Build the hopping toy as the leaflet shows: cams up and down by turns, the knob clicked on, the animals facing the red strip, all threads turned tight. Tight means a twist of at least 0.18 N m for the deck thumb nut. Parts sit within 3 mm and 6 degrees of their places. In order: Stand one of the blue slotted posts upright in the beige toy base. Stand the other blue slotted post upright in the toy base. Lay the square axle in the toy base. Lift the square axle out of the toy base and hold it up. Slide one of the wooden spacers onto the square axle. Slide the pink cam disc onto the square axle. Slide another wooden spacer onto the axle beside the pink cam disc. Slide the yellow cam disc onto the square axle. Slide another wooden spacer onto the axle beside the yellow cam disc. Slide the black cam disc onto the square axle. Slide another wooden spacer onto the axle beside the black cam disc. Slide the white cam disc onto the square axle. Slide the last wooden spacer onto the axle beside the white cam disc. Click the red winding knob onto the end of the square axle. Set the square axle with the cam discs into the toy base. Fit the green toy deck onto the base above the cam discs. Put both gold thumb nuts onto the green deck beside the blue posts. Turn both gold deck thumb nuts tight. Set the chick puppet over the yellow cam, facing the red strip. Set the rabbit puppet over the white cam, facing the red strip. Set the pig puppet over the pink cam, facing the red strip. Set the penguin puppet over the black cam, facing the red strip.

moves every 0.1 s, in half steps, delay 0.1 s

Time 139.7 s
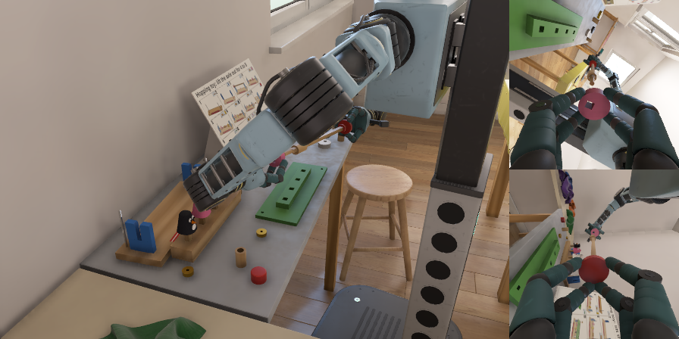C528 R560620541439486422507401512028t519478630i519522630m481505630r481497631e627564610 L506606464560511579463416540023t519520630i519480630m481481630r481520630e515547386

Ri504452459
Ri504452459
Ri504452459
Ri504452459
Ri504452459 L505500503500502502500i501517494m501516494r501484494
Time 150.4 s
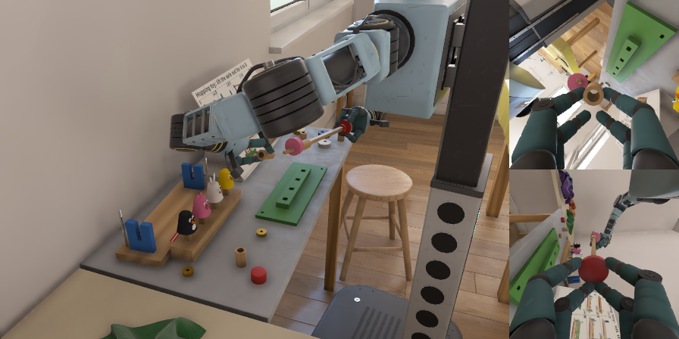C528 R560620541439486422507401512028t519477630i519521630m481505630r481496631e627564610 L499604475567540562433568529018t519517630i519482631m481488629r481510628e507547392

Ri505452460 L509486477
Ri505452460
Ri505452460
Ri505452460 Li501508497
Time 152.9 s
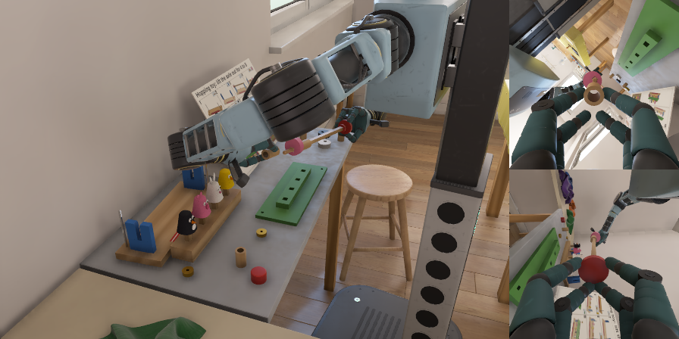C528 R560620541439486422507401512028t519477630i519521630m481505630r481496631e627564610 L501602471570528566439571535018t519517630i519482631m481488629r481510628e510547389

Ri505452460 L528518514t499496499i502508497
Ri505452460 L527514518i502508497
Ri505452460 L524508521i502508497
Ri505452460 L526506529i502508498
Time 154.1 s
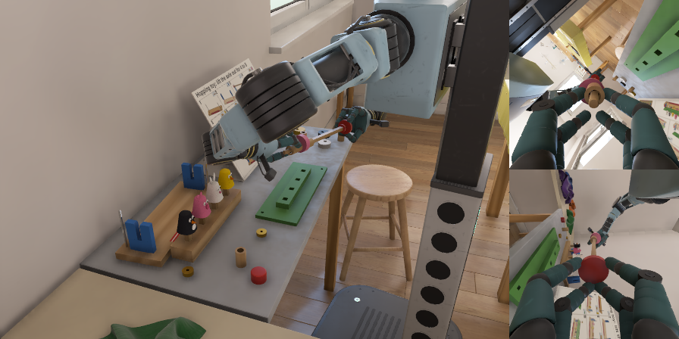C528 R560620542439486422507401512028t519477630i519521630m481505630r481496631e627564610 L516607487571527566440572536018t518517631i519483631m481488629r481510628e505549394

Ri505452460 Li502508497
Ri505452460 Li502508497
Ri505452460 Li502508497
Ri505452460 Li502507498
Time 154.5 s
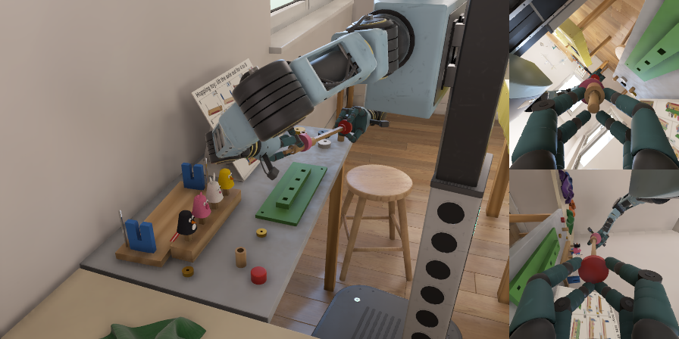C528 R560620541439486422507401512028t519477630i519521630m481505630r481496631e627564610 L517608488570527566440572535018t518517631i519483631m481488629r481510628e504549395

Ri505452460 Lt500496499i501506498
Ri505452460 Lt500499500i500502500
Ri505452460 Lt500501500i500499500m500499500r500501500
Ri505452460 Lt500503500i500497500m500496500r500503500
Ri505452460 Lt500505500i500495500m500494501r500506501
Ri505452460 Lt500508500i500492500m500490502r500511502
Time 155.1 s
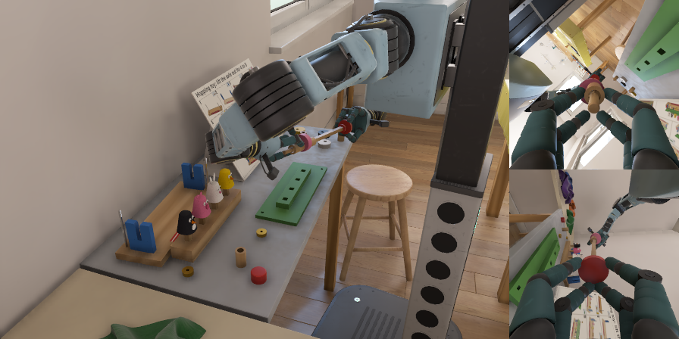C528 R560620541439486422507401512028t519477630i519521630m481505630r481496631e627564610 L517608488570527566440572535023t518520631i519481631m481486629r481512628e504549395

Ri505452460 Lt500506500i500494500m500491502r500511502
Ri505452460 Lm500492501r500509502
Ri505452460 Lr500506501
Ri505452460 Lt501500500
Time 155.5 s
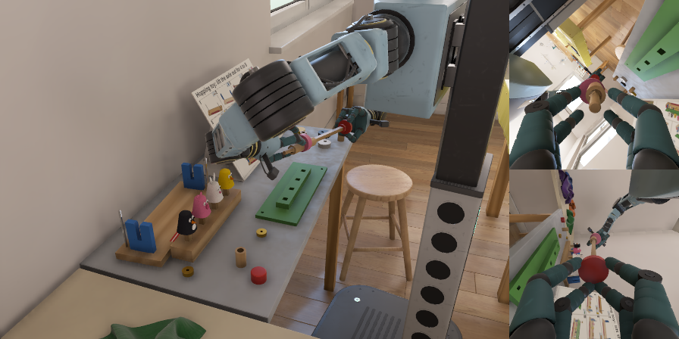C528 R560620541439486422507401512028t519477630i519521630m481505630r481496631e627564610 L517608488570527566440572535036t518526631i519474631m481476631r481523631e504549395

Ri505452460
Ri505452460 L496498493
Ri505452460 L487496483r500501500
Ri505452460 L472492464
Ri505452460 L458488449501500504500
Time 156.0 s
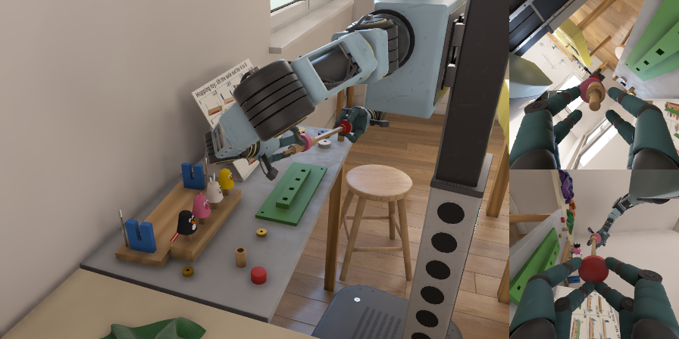C528 R560620542439486422507401512028t519477630i519521630m481505630r481496631e627564610 L516608487570527566440572535036t519526631i519474631m481474631r481525631e504549394

Ri505452460 L448484451498504517500
Ri505452460 L442480467495508536500
Ri505452460 L442474498491518562500
Ri505452460 L444472524486526582500
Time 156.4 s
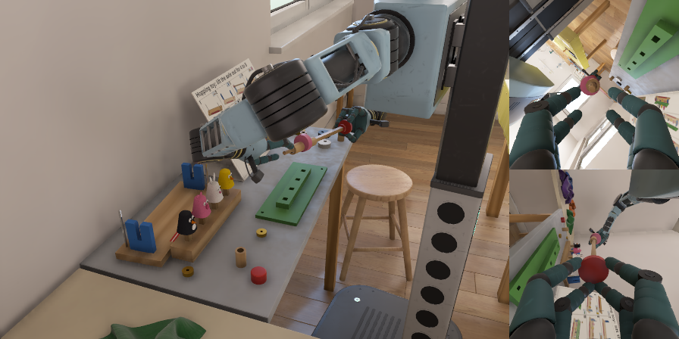C528 R560620541439486422507401512028t519477630i519521630m481505630r481496631e627564610 L508605479569534564434566536036t519526631i519474631m481474631r481526631e508547391

Ri505452460 L445468543480534594500
Ri505452460 L444464547477540597500
Ri505452460 L445458545472548594500
Ri505452460 L446454538469552588500e437462568
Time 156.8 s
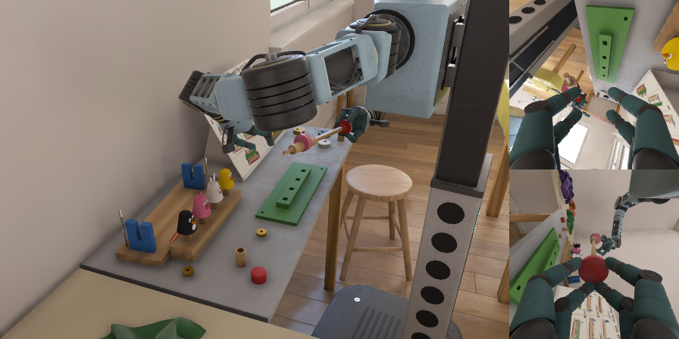C528 R560620541439486422507401512028t519477630i519521630m481505630r481496631e627564610 L497601484551572546416531545036t519526631i519474631m481474631r481526631e505545394

Ri505452460 L446452530463556583500e435452578
Ri505452460 L448454521459556576500e440444589
Ri505452460 L459464517461548559500e452456578
Ri505452460 L470476512469536541500e465466567
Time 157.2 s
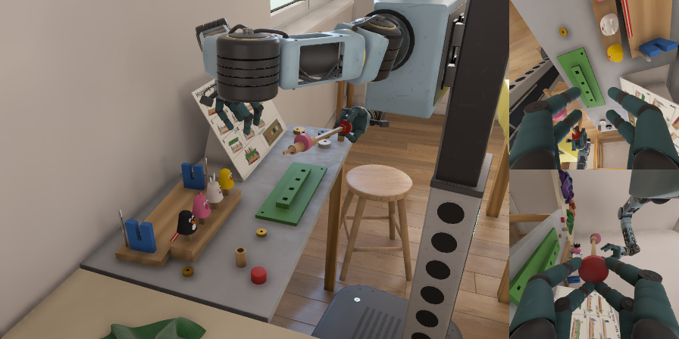C528 R560620541439486422507401512028t519477630i519521630m481505630r481496631e627564610 L486594490517597516428502569036t519526631i519474631m481474631r481526631e494538406

Ri505452460 L483488506481520523500
Ri505452460
Ri506452460
Ri506452460
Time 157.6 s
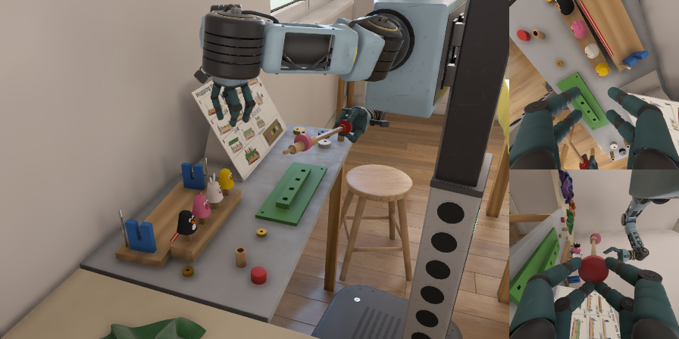C528 R560620542439486422507401512028t519477630i519521630m481505630r481496631e627564610 L482591491500600500439500579036t519526631i519474631m481474631r481526631e489533415

Ri506452460
Ri506452460 B500500499
Ri506452460 L502500500 B499499492
Ri506452460 B498498480
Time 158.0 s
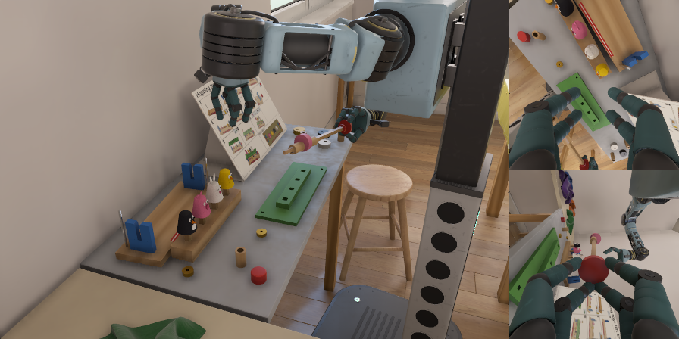C528 R560620542439486422507401512028t519477630i519521630m481505630r481496631e627564610 L482591491500600500440500580036t519526631i519474631m481474631r481526631e489533415

Ri506452460 B497496465
Ri506452460 B496495452
Ri506452460 B495494441
Ri506452460 B494493434
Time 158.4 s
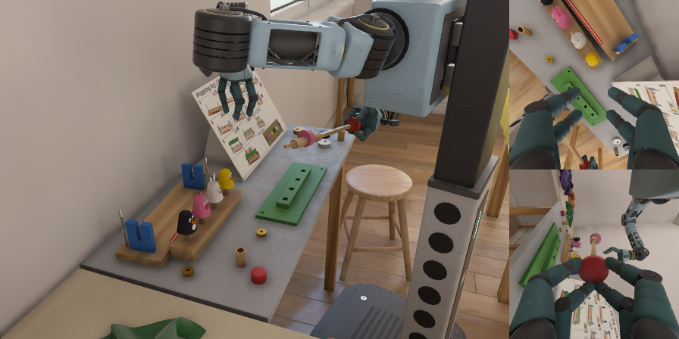C528 R569620546430486430508401511028t519477630i519521630m481505630r481496631e641564607 L485591505500600500449500586036t519526631i519474631m481474631r481526631e484533426

Ri506452460 B494492429
Ri506452460 B494492428
Ri506452460 B494493429
Ri506452460 B494493434
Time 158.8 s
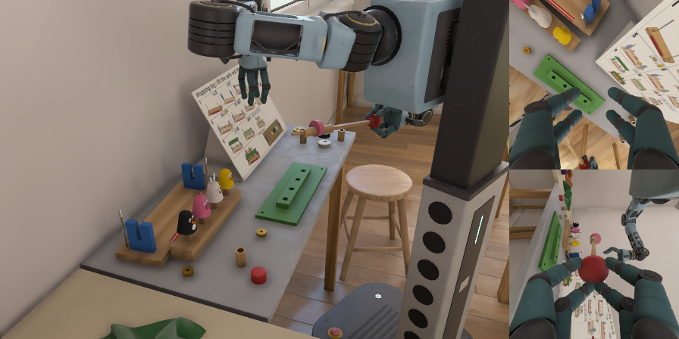C528 R587620552416486447510401509028t519477630i519521630m481505630r481496631e669564596 L496591530500600500469500595036t519526631i519474631m481474631r481526631e478533452

Ri506452460 B495494442
Ri506452460 B496495452
Ri506452460 B497496465
Ri506452460 B498497479
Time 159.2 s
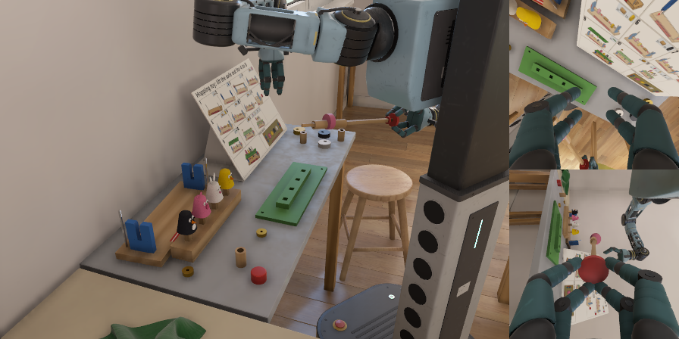C528 R601620553409486461512401507028t519477630i519521630m481505630r481496631e691564582 L508591547500600500485500599036t519526631i519474631m481474631r481526631e477533475

Ri506452460 B500499491
Ri506452460 B501501490
Ri506452460 B503502478
Ri506452460 B505503462
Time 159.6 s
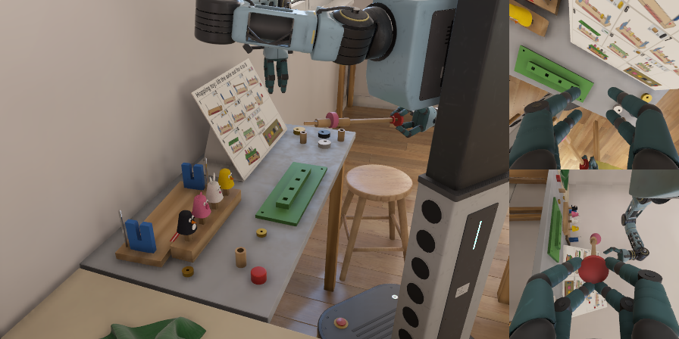C528 R604620553407486465512401507028t519477630i519521630m481505630r481496631e696564578 L510591551500600500490500599036t519526631i519474631m481474631r481526631e477533481

Ri506452461 B508504450
R502500500498500500500i506452461 B509504440
Ri506452460 B510505433
Ri506452460 B510505429
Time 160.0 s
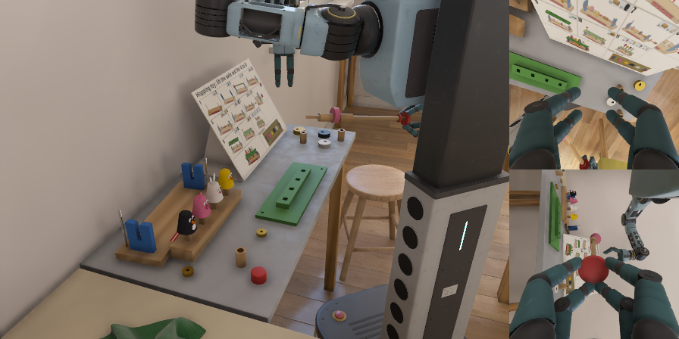C528 R611620555403486481513401505028t519477630i519521630m481505630r481496631e705564566 L518591568500600500506500600036t519526631i519474631m481474631r481526631e475533502

Ri506452461 B510505428
Ri506452461 B510505430
Ri506452461 B509505435
Ri506452461 B508504443
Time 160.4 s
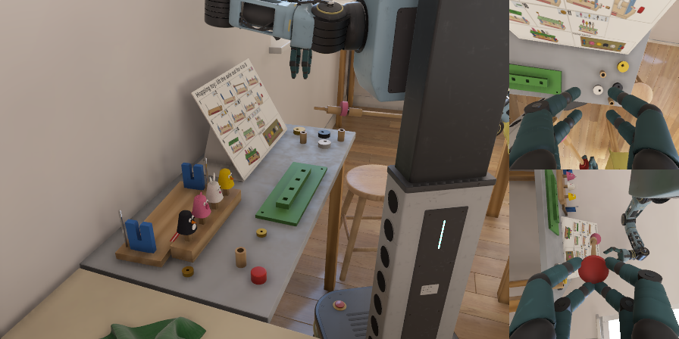C528 R621620555401486502514401503028t519477630i519521630m481505630r481496631e715564546 L534591588500600500527500596036t519526631i519474631m481474631r481526631e477533532

Ri506452461 B507503454
Ri506452461 B505502466
Ri506452461 B503502480
Ri506452461
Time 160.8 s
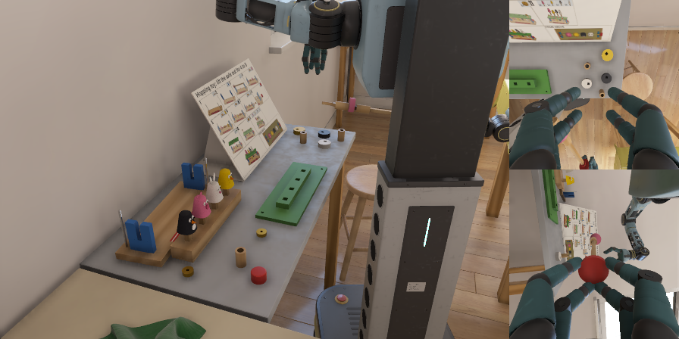C528 R627620555402486515514401501028t519477630i519521630m481505630r481496631e720564531 L545591598500600500539500592036t519526631i519474631m481474631r481526631e482533553

Ri506452461
Ri506452461
Ri506452461
Ri506452461
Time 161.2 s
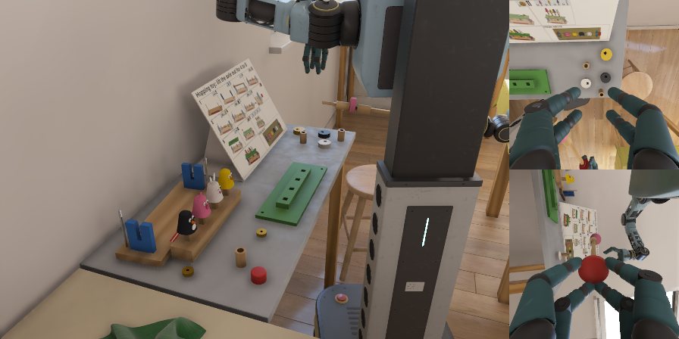C528 R627620554402486515514401501028t519477630i519521630m481505630r481496631e720564530 L545591598500600500540500592036t519526631i519474631m481474631r481526631e482533554

Ri506452461
Ri506452461
R500498498i506452461
Ri506452461
Ri506452461
